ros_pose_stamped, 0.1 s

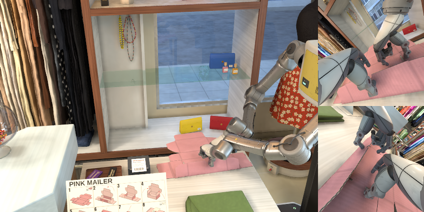R 554 -102 18, 0 0 -100, 100 1 0, 38, tips 12 13 134, 14 88 135, 7 47 78, -11 44 69. L 632 -48 56, 8 -26 -96, -29 92 -27, 30, tips 14 -18 122, 17 -82 124, 6 -47 80, -11 -44 71. Base. Camera 1058 1336 1118, -11 -89 -45, -99 13 -3
right_pose: {position: {x: 0.5538, y: -0.1016, z: 0.0180}, orientation: {x: 0.704, y: 0.710, z: 0.001, w: 0.001}}
right_gripper: {position: 0.0381}
right_thumb: {thumb_x: 0.0125, thumb_y: 0.0130, thumb_z: 0.1335}
right_index: {index_x: 0.0140, index_y: 0.0877, index_z: 0.1348}
right_middle: {middle_x: 0.0069, middle_y: 0.0470, middle_z: 0.0776}
right_ring: {ring_x: -0.0107, ring_y: 0.0436, ring_z: 0.0688}
left_pose: {position: {x: 0.6316, y: -0.0476, z: 0.0559}, orientation: {x: -0.149, y: 0.980, z: -0.134, w: 0.019}}
left_gripper: {position: 0.0298}
left_thumb: {thumb_x: 0.0144, thumb_y: -0.0184, thumb_z: 0.1222}
left_index: {index_x: 0.0167, index_y: -0.0817, index_z: 0.1235}
left_middle: {middle_x: 0.0064, middle_y: -0.0470, middle_z: 0.0802}
left_ring: {ring_x: -0.0107, ring_y: -0.0435, ring_z: 0.0714}
base: {forward: 0.0000, left: 0.0000, turn_left: 0.000}

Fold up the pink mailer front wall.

right_pose: {position: {x: 0.5509, y: -0.1024, z: 0.0003}, orientation: {x: 0.703, y: 0.711, z: -0.002, w: -0.002}}
right_gripper: {position: 0.0366}
right_thumb: {thumb_x: 0.0125, thumb_y: 0.0139, thumb_z: 0.1342}
right_index: {index_x: 0.0161, index_y: 0.0865, index_z: 0.1356}
right_middle: {middle_x: 0.0069, middle_y: 0.0470, middle_z: 0.0773}
right_ring: {ring_x: -0.0108, ring_y: 0.0436, ring_z: 0.0687}
left_pose: {position: {x: 0.6460, y: -0.0577, z: 0.0475}, orientation: {x: -0.201, y: 0.968, z: -0.146, w: 0.033}}
left_gripper: {position: 0.0265}
left_thumb: {thumb_x: 0.0148, thumb_y: -0.0216, thumb_z: 0.1222}
left_index: {index_x: 0.0165, index_y: -0.0817, index_z: 0.1233}
left_middle: {middle_x: 0.0065, middle_y: -0.0470, middle_z: 0.0800}
left_ring: {ring_x: -0.0107, ring_y: -0.0435, ring_z: 0.0717}
